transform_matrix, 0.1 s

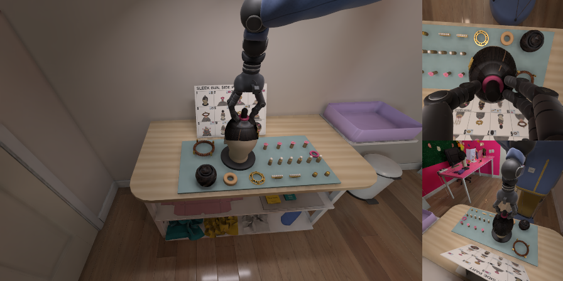R 753 -3 275, 0 0 -100, -26 97 0, 44, tips 0 -34 177, 15 33 178, -15 32 178. Base. Camera 139 13 657, 73 15 -66, 20 -98 0
matrix: -0.966 -0.258 -0.004 0.753 -0.258 0.966 0.002 -0.003 0.003 0.003 -1.000 0.275; gripper: 0.044; thumb: 0.000 -0.034 0.177; index: 0.015 0.033 0.178; middle: -0.015 0.032 0.178
base: 0.000 0.000 0.000

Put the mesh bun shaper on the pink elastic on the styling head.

matrix: -0.966 -0.258 -0.004 0.753 -0.258 0.966 0.002 -0.004 0.003 0.003 -1.000 0.288; middle: -0.015 0.033 0.178
